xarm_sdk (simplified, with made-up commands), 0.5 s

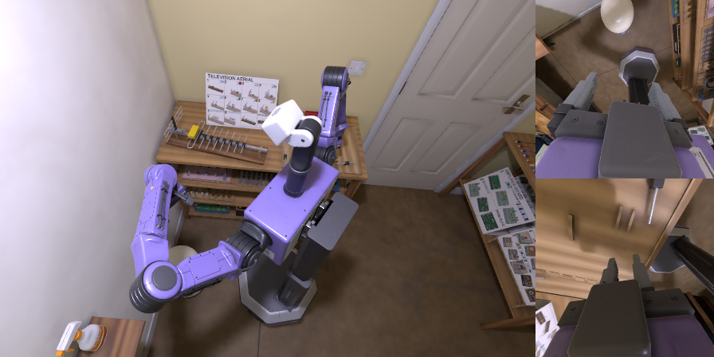R 121 -554 88, 1 1 -100, -87 49 0, 29. L 380 250 323, 0 0 -100, 0 -100 0, 94. Base. Camera -123 451 1233, 29 -47 -83, -80 -59 6
right.set_servo_cartesian([120.6, -554.2, 87.9, -180.0, 0.7, -119.2])
right.set_gripper_position(261)
left.set_servo_cartesian([379.5, 250.5, 322.8, 179.8, 0.2, 0.0])
left.set_gripper_position(850)
base.move(0.0, 0.0, 0.0)

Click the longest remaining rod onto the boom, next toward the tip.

right.set_servo_cartesian([11.0, -608.5, 68.1, -180.0, 0.2, -133.0])
left.set_servo_cartesian([379.7, 250.5, 322.6, 179.8, 0.2, 0.0])
